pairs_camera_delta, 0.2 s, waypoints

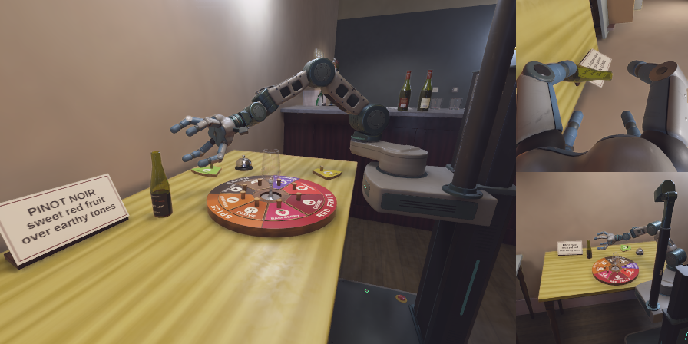R -200 -76 735, -70 47 -54, -64 -75 19, 114, tips 0 -66 157, 66 0 157, 0 66 158, -66 0 158. Base. Camera 342, 0 -95 -31

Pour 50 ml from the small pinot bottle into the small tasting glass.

position x=-13 y=+50 z=+5 rotation rx=-2.6 ry=-2.2 rz=+4.7 grip=+1 thumb thumb_x=+0 thumb_y=+0 thumb_z=+0 index index_x=+0 index_y=+0 index_z=+0 middle middle_x=+0 middle_y=+0 middle_z=+0 ring ring_x=+0 ring_y=+0 ring_z=+0 | base forward=+0 left=+0 turn_left=+0.0
